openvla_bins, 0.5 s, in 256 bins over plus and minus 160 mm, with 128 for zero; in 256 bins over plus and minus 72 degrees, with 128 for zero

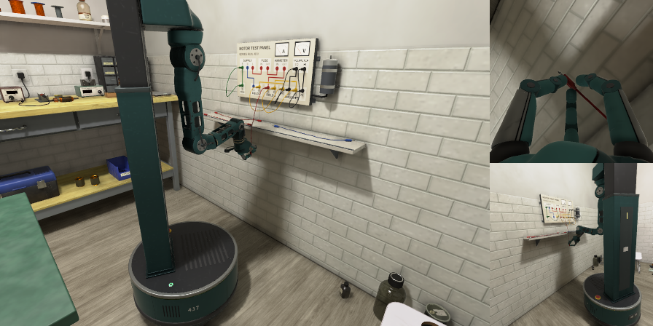R 29 -62 1453, 40 27 88, 28 -95 16, 17, tips 0 -17 152, 15 9 152, -14 8 152. Base. Camera 1133, 1 -93 -37

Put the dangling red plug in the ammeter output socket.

128 128 128 128 128 128 12 128 134 128 124 125 128 133 125 128 128 128 128
